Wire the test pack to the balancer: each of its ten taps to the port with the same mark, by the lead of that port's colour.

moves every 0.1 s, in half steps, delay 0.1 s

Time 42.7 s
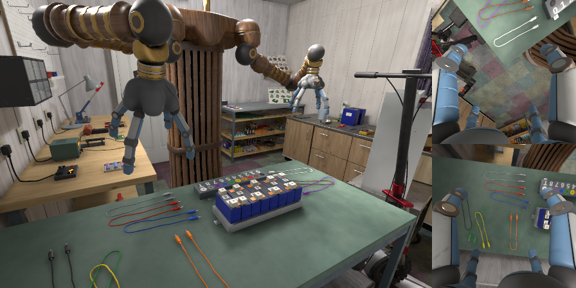C519 R457544383483595526596522483195t500390679i609500679m500609679r391500679e384470423 L627547542500600500418500442195t500610679i610500679m500390679r390500679e633519637

R444496511504510504500e475492519
R454496510504510502500e479496517
R464496510502508502500e485494513
R476496507502504502500
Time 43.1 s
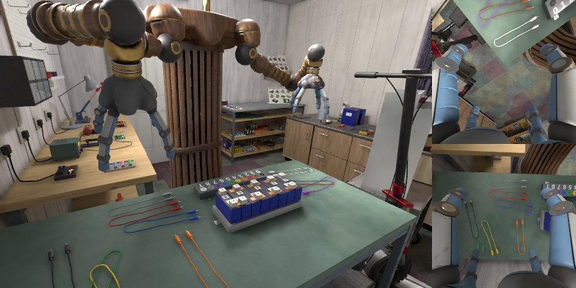C519 R445544385484594530594524475195t500390679i609500679m500609679r391500679e376468429 L627547542500600500418500442195t500610679i610500679m500390679r390500679e633519637

R486496505
hold
hold
hold
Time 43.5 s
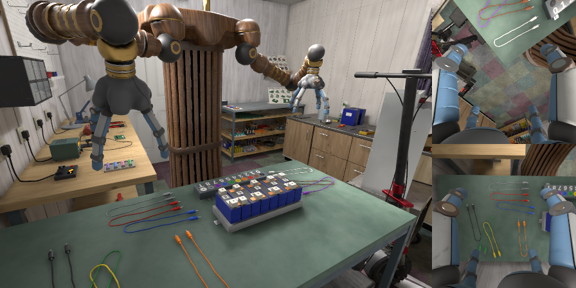C519 R443543385484594531594524475195t500390679i609500679m500609679r391500679e374467430 L627547542500600500418500442195t500610679i610500679m500390679r390500679e633518637

hold
hold
R498496504
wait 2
R500498504
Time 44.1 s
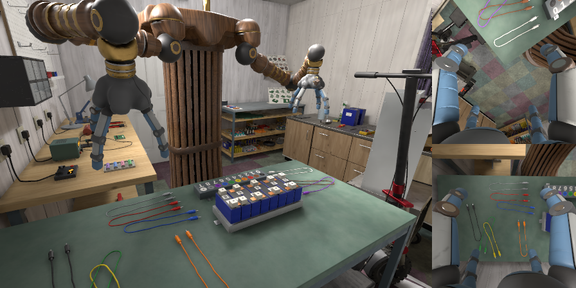C519 R443543386484594531594524475195t500390679i609500679m500609679r391500679e374467431 L627547542500600500418500442195t500610679i610500679m500390679r390500679e633518637

hold
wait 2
L498502504
L498506508500500502500
L499508512
